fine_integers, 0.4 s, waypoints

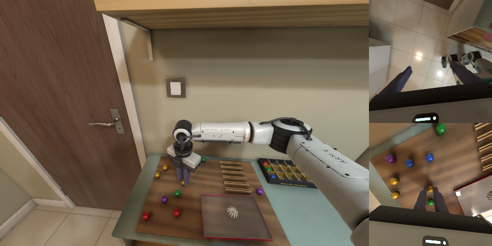R 477 -151 42, 0 0 -100, -85 -53 0, 22. L 271 400 196, 0 0 -100, 0 -100 0, 128. Base. Head -21 30. Camera 155 -32 529, 81 -31 -50, -36 -93 0
47722,-15142,4216,-27469,15235,-38,2151,27070,39961,19581,31411,20,9,12800,0,0,0,-3668,5225

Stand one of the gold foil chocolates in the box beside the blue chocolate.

47106,-17167,9624,-27455,15235,-50,2043,27062,39965,19583,31410,20,11,12800,0,-1,1,-3652,5234
